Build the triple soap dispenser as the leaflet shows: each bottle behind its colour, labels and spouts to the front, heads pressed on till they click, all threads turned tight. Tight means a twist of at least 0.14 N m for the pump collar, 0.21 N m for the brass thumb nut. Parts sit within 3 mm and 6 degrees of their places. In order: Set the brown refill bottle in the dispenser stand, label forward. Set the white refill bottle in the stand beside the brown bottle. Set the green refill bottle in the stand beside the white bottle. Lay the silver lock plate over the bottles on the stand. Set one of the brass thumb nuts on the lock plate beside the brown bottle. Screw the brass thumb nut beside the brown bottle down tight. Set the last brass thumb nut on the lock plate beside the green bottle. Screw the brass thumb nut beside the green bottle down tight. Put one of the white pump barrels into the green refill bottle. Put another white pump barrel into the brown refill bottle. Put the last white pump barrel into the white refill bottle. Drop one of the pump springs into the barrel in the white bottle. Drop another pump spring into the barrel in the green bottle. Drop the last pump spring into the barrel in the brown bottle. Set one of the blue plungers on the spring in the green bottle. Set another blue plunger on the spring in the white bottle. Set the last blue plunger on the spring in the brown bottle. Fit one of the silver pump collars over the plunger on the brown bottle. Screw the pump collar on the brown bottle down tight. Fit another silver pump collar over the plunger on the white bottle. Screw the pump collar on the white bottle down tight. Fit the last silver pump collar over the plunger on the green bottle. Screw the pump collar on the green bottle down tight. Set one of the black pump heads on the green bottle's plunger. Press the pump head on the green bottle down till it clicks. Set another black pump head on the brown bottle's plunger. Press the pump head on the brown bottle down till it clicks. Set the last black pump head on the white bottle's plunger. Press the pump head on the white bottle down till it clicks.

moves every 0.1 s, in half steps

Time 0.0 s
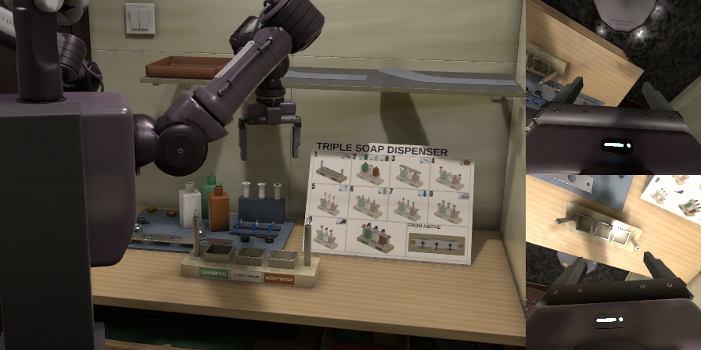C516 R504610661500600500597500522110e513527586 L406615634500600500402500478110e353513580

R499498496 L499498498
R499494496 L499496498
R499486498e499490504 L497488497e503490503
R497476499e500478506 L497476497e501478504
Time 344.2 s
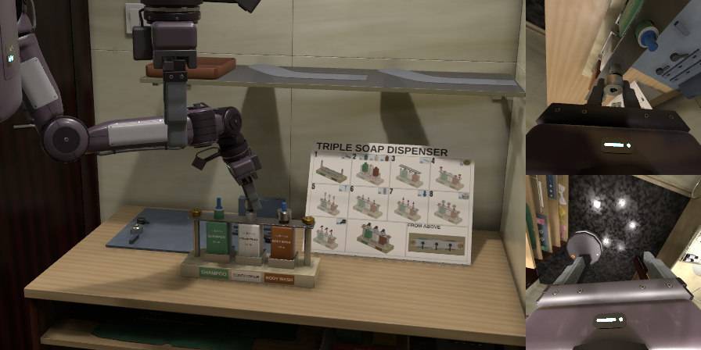C516 R476550462499600500516500401110e400467458 L497639661533594509476500597032e399589617

L496460501
L494466502500498500500
L496474506500494500500
L498484507500484500500
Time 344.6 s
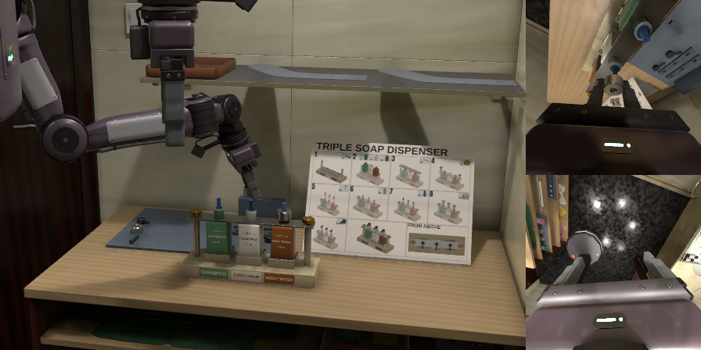C516 R475550462500600500516500401110e399467457 L496632661533594510472500596032e398589620

L500490511500476500500
L500494513500472500500
L498494513500468500500
L496492512500470500500
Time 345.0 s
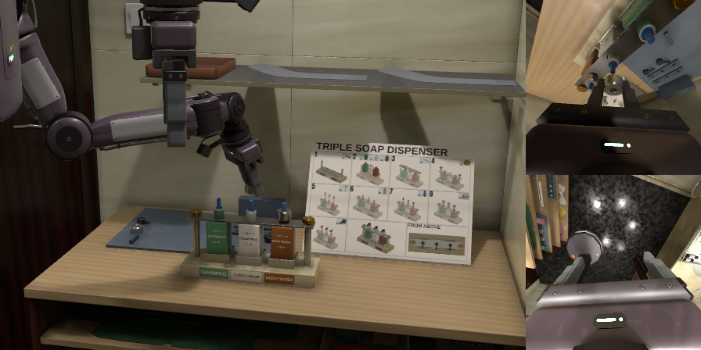C516 R475550462500600500516500401110e400467457 L497631664529594517451499587032e400588623

L495492510501474497500
L496494508501478497500
L498496507500484500500
L499498504500492500500
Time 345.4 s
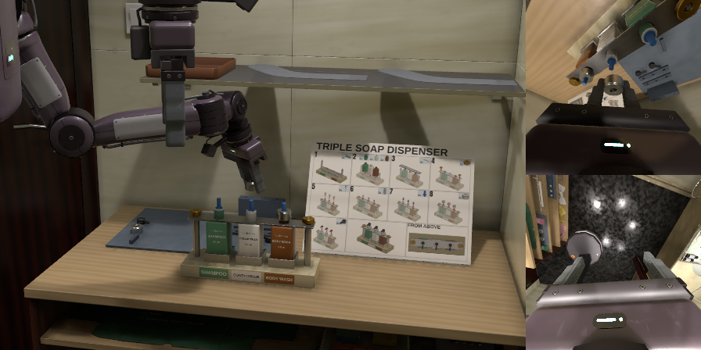C516 R475550462500600500516500401110e399467457 L497630665527594522439499579032e401587626

hold
hold
L496498501
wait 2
L496498501
hold
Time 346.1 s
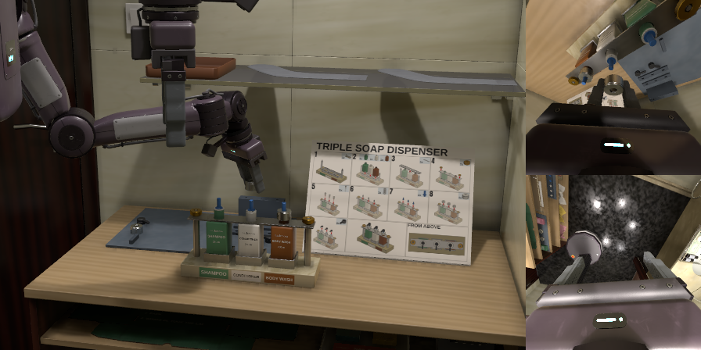C516 R475550462500600500516500401110e400467457 L496630665527594522438499579032e401587626

hold
L490508491
L486518480
L486524480498500501500
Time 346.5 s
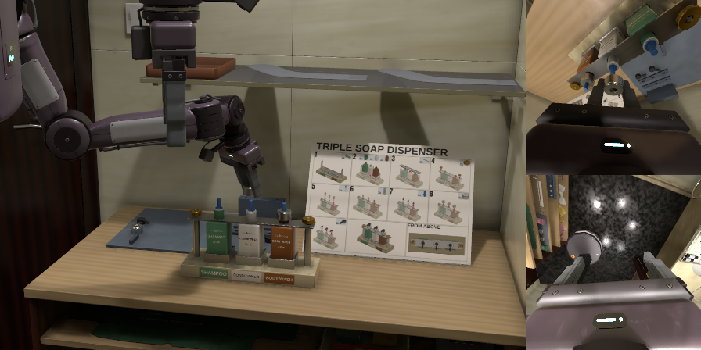C516 R475550462500600500516500401110e400467457 L495632662527594522438500579032e399588624

L489524487
L493524494
L496522499
L497522503
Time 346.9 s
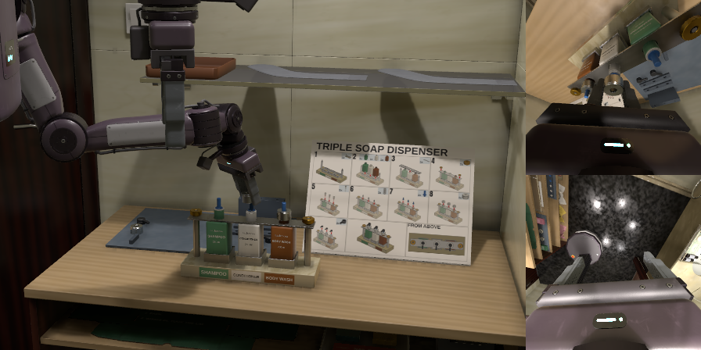C516 R475550462500600500516500401110e400467457 L494636661528594522438500579032e398589621

L496528501498502501500
L499526503498516501500
L497518503498530501500
L496516501498536501500
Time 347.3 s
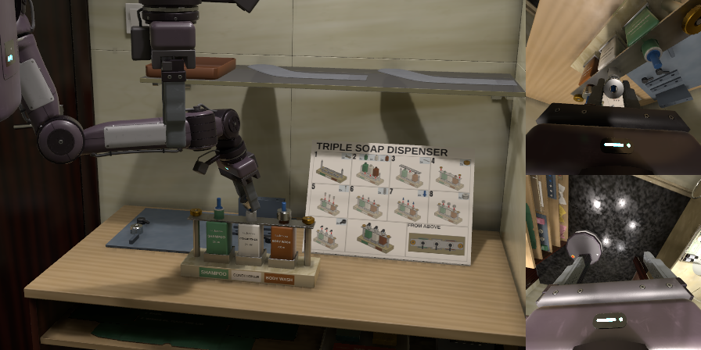C516 R475550462500600500516500401110e400467458 L494639661531594517451500587032e397589619

L496514499499536503500
L496514499499536503500
L496514499498534501500
L496512499498522501500
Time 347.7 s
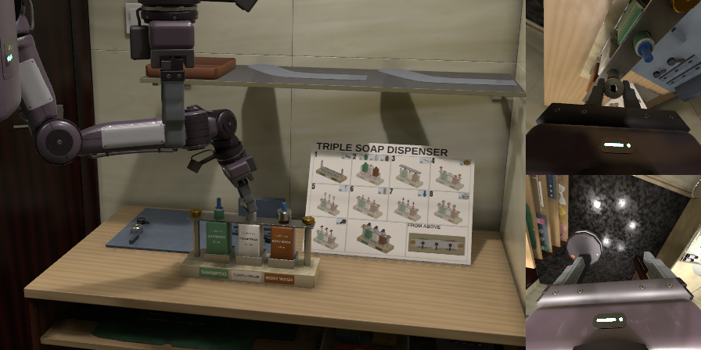C516 R475550462500600500516500401110e400467458 L494641661534594509474500597032e395590617

hold
hold
L498506501
L498506501
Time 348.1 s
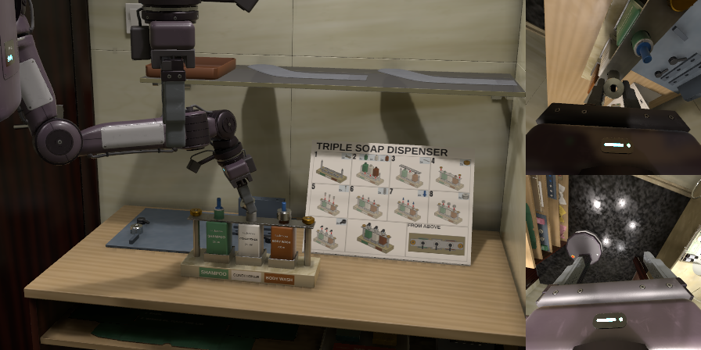C516 R475550462500600500516500401110e400467458 L494641661534594508476500597032e395590617

L498502501
L498488501
L498474501
L499464503
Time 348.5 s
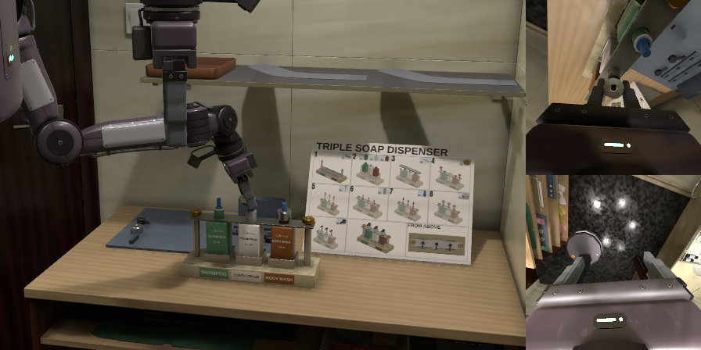C516 R475550462499600500516500401110e400467457 L494638661533594508476500597032e395590618

L497464503
L497470503500496500500
L499478504500490500500
L503488508500484500500
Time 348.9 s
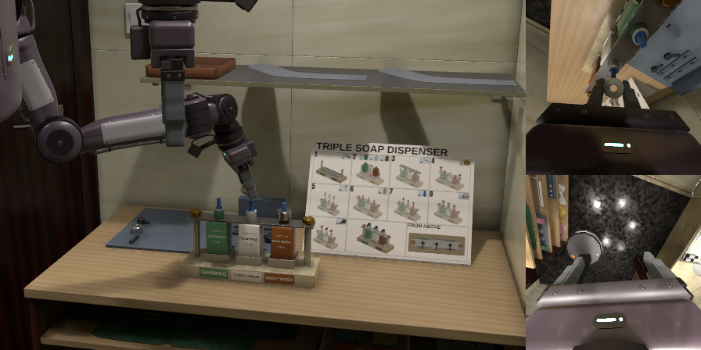C516 R475550462500600500516500401110e400467457 L494632662533594510471500596032e395590621

L502492512500476500500
L504492511500470500500
L504492511500468500500
L502494512502470499500
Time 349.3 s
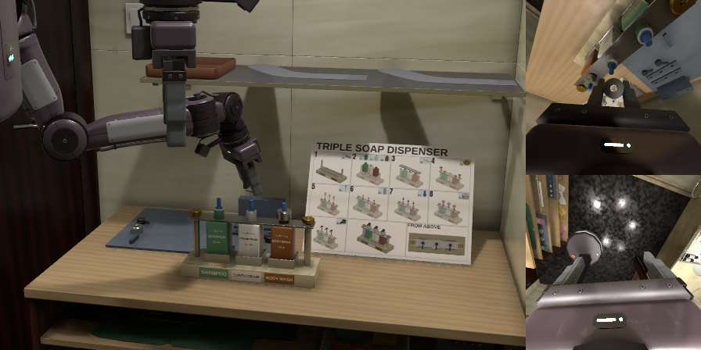C516 R475550462500600500516500401110e400467457 L496631664530594517450500587032e397589625

L502492512502474499500e521490510
L501494508500480500500
L499496504500486500500
hold
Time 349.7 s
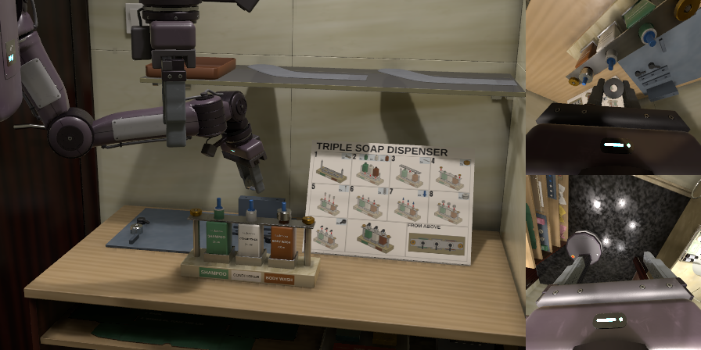C516 R475550462500600500516500401110e400467457 L496630665527594522439499579032e400588627

hold
L491508493
L487518481
L488524479499500498500
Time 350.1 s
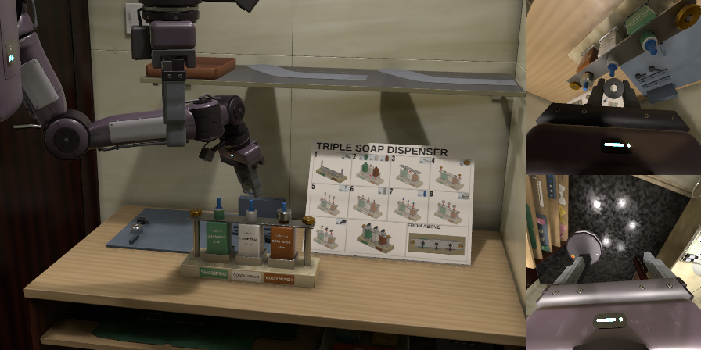C516 R475550462500600500516500401110e400467457 L495632663527594522438499579032e399588626

L490524484
L493524494
L497522499
L498520501
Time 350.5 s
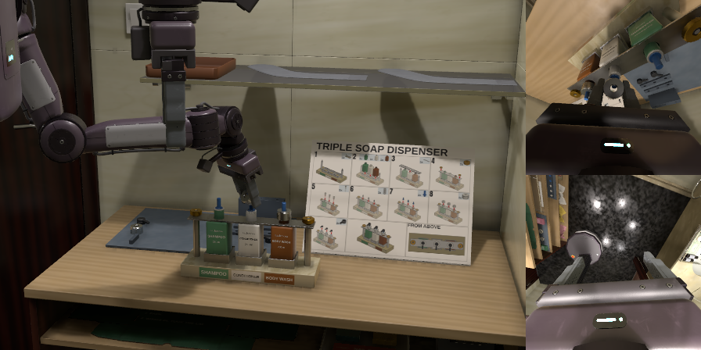C516 R475550462500600500516500401110e400467457 L494638661528594522438500579032e397589622

L497518503498502501500
L496512501500516500500
L496506501499530498500
L496506501499534498500
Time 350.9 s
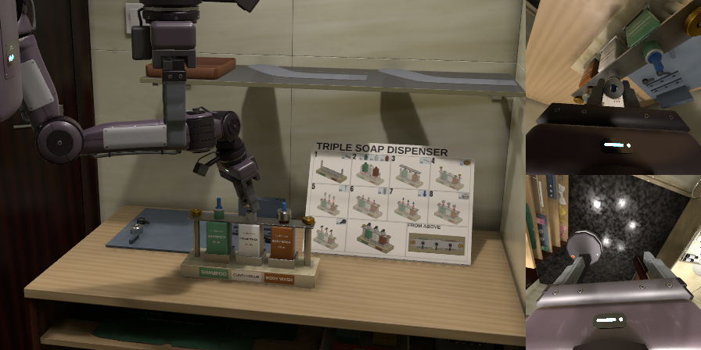C516 R475550462500600500516500401110e400467457 L494641661531594517451500587032e396590620

L498504501500536500500
L498506501500536500500
L498508501500534500500
L496508501500520500500
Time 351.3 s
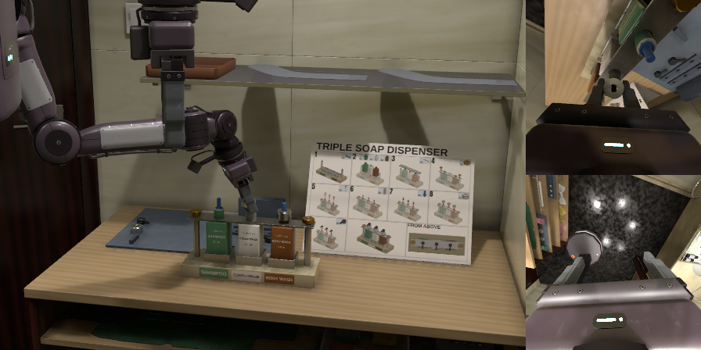C516 R475550462500600500516500401110e400467457 L494641661534594509475500597032e395590618

hold
hold
L496494501
L496478501
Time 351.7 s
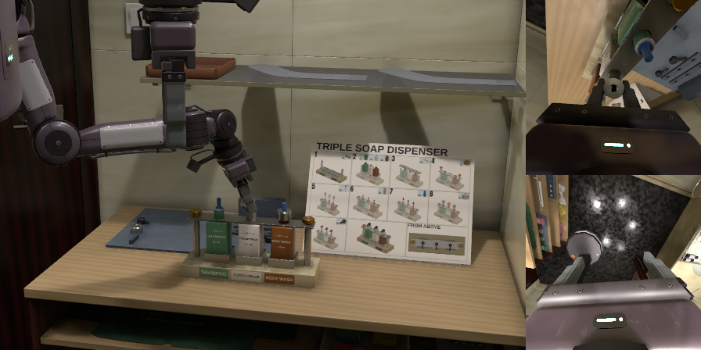C516 R475550462500600500516500401110e400467457 L494640661534594508476500597032e394590618

L499464503
L497462503
L498470501500498500500
L499478504498492501500
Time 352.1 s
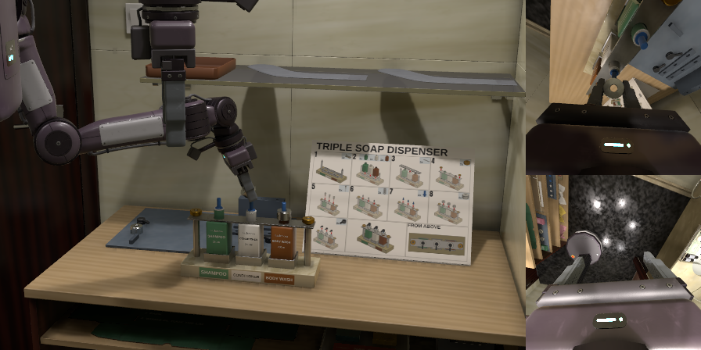C516 R475550462500600500516500401110e400467457 L494633661534594509474500597032e394590620

L501486508498484501500
L502492510501478502500
L502494512501472502500
L503492514500468500500
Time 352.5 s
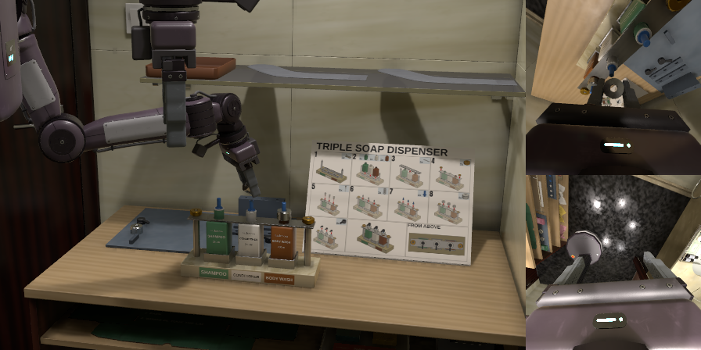C516 R475550462500600500516500401110e400467457 L495631663530594515456500590032e396590624

L503490514502470499500
L500492513502472499500
L501494508499478498500
L500496506499486498500
